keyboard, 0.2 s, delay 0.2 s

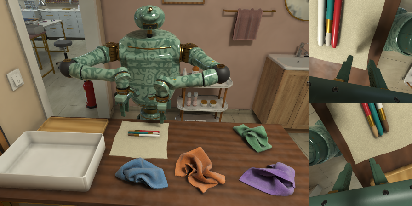R -160 599 911, 0 100 1, -28 1 -96, 40. L 39 640 902, 0 100 0, 6 0 100, 34. Base. Camera 686, 0 51 86, 100 0 0

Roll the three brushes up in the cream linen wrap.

R> d6 f16 w2 q4 x6
